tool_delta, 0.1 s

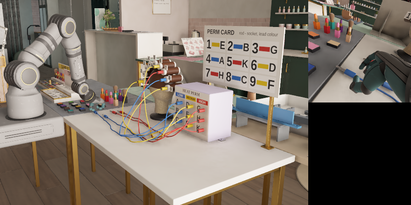R -301 467 1653, -21 88 42, 87 -3 49, 12, tips 14 22 90, 14 57 92, 6 36 62. Base. Camera 486, 0 25 97, 100 0 0

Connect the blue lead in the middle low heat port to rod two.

R499499518500500500501t500500500i500500500m500500499
